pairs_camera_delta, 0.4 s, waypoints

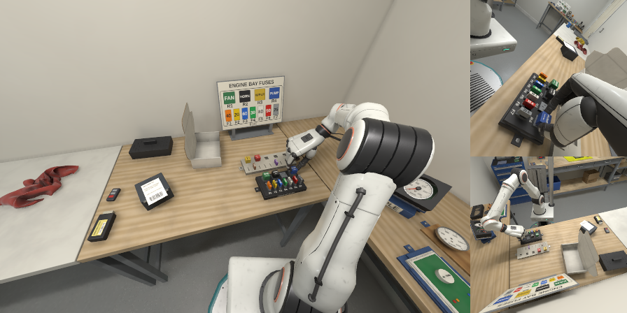R 282 54 751, -3 71 70, -98 12 -17, 10, tips 21 44 176, 22 86 178, 9 64 89, -14 60 80, -31 59 72. Base. Camera 641, 0 -72 -69

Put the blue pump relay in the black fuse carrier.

position x=+0 y=+4 z=+3 rotation rx=-0.1 ry=+0.0 rz=-0.1 grip=-10 thumb thumb_x=+0 thumb_y=+1 thumb_z=+0 index index_x=+0 index_y=-1 index_z=+0 middle middle_x=+0 middle_y=-1 middle_z=+0 ring ring_x=+0 ring_y=+0 ring_z=+0 little little_x=+1 little_y=+0 little_z=+1
